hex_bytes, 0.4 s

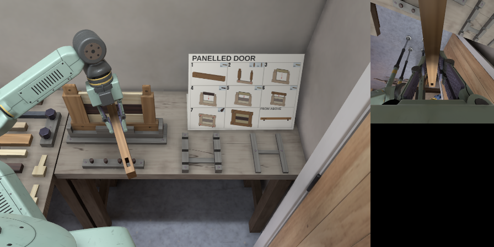R -180 779 564, 16 95 -26, 94 -7 33, 24. Base. Camera 1078, 2 81 59, 100 -2 0

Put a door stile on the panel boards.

9C085A61C6827EA4B6FF5800800800
